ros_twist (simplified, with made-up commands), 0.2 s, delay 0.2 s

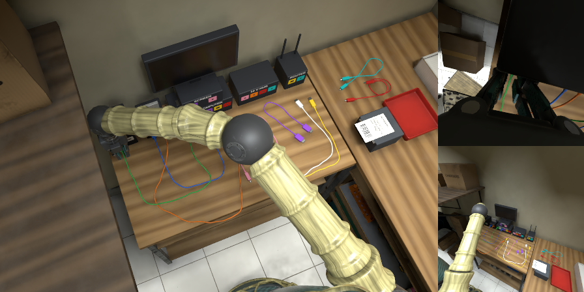R 805 276 66, 0 0 -100, 1 -100 0, 17. Camera 206 136 1320, 36 -13 -92, -36 -93 -1

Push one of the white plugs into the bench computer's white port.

twist: {linear: {x: -0.059, y: -0.148, z: 0.032}, angular: {x: -0.01, y: -0.03, z: 0.07}}
gripper: {position: 0.024}
